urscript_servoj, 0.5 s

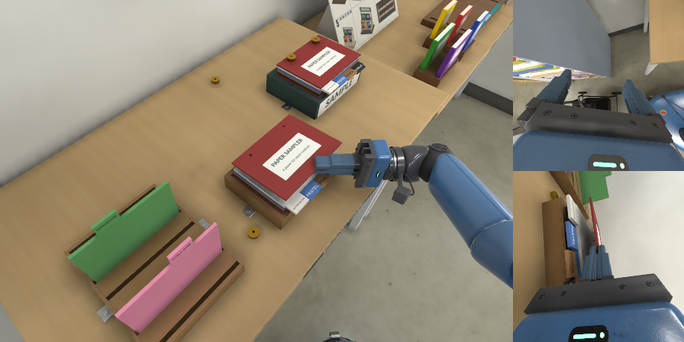R joints 66 -6 75 87 -91 -19, 394 -374 97, 90 43 -5, 6 -2 100, 3. L joints 17 -20 143 0 -83 128, 405 316 241, 62 19 -76, -40 -76 -51, 94. Torso joints 807. Base. Camera 342 40 611, 25 -54 -81, -90 -44 2
servoj([1.1535, -0.1133, 1.3140, 1.5180, -1.5816, -0.3269]) # right
rq_move(247) # right
servoj([0.2966, -0.3505, 2.5024, -0.0044, -1.4512, 2.2271]) # left
rq_move(0) # left
set_torso([0.807])
set_base([0.000, 0.000, 0.0000])

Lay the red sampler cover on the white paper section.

servoj([1.1490, -0.1066, 1.3034, 1.5177, -1.5760, -0.3390]) # right
rq_move(254) # right
set_base([0.000, 0.000, 0.0002])
